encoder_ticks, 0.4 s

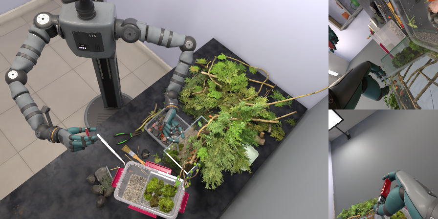R joints 78 23 -97 59 -140 -49 -79, 549 75 1128, -20 97 -9, 73 21 65, 67, tips 15 7 124, 24 99 125, 6 79 125, -10 42 61, -21 40 55. L joints 24 84 -68 103 -72 -46 58, 488 429 967, 79 61 4, -61 79 7, 18, tips 15 -30 124, 24 -63 125, 7 -64 126, -10 -39 66, -22 -39 60. Torso joints 752. Camera 925 277 2042, -48 7 -88, -1 100 8
2940,2304,941,2716,452,1489,1149,67,15,7,124,24,99,125,6,79,125,-10,42,61,-21,40,55,2323,3002,1277,3218,1224,1520,2711,18,15,-30,124,24,-63,125,7,-64,126,-10,-39,66,-22,-39,60,752

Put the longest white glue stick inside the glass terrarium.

2940,2304,941,2716,452,1489,1149,52,15,11,125,25,99,126,6,76,125,-10,42,60,-21,40,55,2354,2949,1299,3193,1261,1564,2651,18,15,-30,124,24,-63,125,7,-64,126,-10,-41,66,-21,-39,60,752
